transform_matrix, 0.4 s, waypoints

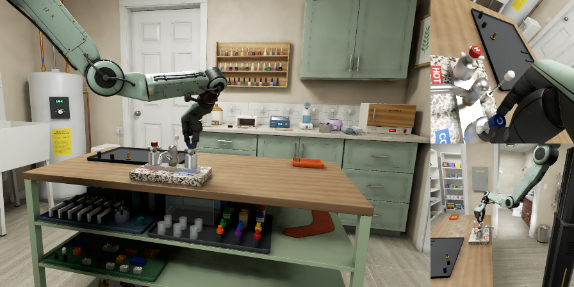R 566 -273 964, 0 0 -100, 51 86 0, 9, tips 20 37 148, 21 75 150, 8 54 76, -14 52 67. Base. Camera -340 -804 1143, 89 42 -17, 43 -90 2
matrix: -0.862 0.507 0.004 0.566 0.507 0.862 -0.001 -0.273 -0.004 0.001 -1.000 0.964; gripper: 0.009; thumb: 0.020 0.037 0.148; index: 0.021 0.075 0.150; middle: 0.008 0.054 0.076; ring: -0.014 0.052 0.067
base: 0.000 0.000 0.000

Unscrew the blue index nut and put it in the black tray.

matrix: -0.945 0.326 0.004 0.565 0.326 0.946 0.001 -0.273 -0.004 0.002 -1.000 0.965; gripper: 0.000; thumb: 0.020 0.048 0.145; index: 0.023 0.062 0.146
